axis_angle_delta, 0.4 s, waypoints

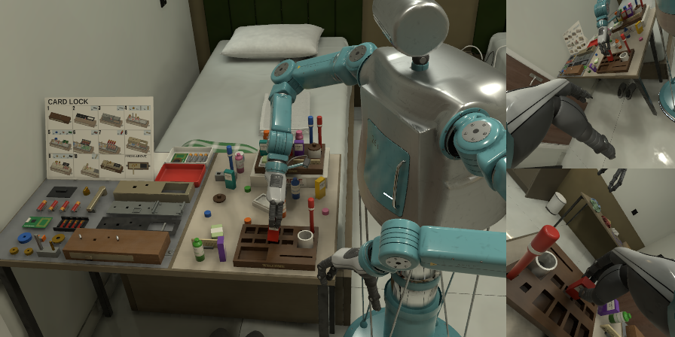R 387 -135 897, 20 8 -98, 42 89 16, 15, tips 15 30 124, 23 61 126, 7 60 126. L 376 305 1045, 0 0 -100, -47 88 0, 96, tips 15 12 123, 21 -106 124, 4 -106 125. Base. Camera 728 971 1854, -21 -80 -55, -95 31 -9

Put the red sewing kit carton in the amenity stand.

right position: -0.2 0.0 -0.6; rotation: 0.57 -0.82 0.02 1.1; gripper: 0.0; thumb: 0.0 0.4 -0.1; index: 0.0 -0.2 0.0; middle: 0.0 -0.3 -0.1
left position: 0.0 0.0 0.0
